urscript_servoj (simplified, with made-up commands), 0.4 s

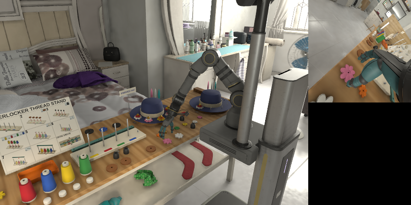R joints -20 35 6 119 -108 -32 47, 355 257 55, 1 0 -100, -5 100 0, 68, tips 12 -1 105, 20 79 106, 6 79 105. Torso joints 549. Base. Camera -521 1059 784, 71 -58 -40, -64 -77 -2
servoj([-0.3447, 0.6077, 0.1133, 2.0718, -1.8879, -0.5577, 0.8221])
rq_move(40)
set_thumb([0.012, -0.001, 0.105])
set_index([0.020, 0.079, 0.106])
set_middle([0.006, 0.079, 0.105])
set_torso([0.549])
set_base([0.000, 0.000, 0.0000])

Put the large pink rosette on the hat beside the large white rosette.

servoj([-0.3284, 0.6610, 0.1271, 2.0572, -1.8468, -0.5396, 0.7582])
set_base([0.000, 0.000, 0.0001])
